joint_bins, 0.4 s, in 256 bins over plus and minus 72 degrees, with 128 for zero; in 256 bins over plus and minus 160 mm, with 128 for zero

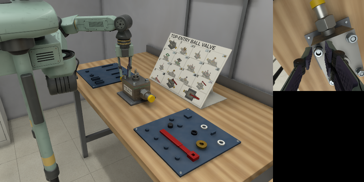R joints -82 111 67 128 60 94 -119, 551 64 115, 0 0 -100, 92 -39 0, 26. Torso joints 587. Base. Camera 73 -834 534, 46 76 -46, 85 -52 0

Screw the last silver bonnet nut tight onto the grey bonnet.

127 129 128 128 128 127 95 31 129 128 128 128
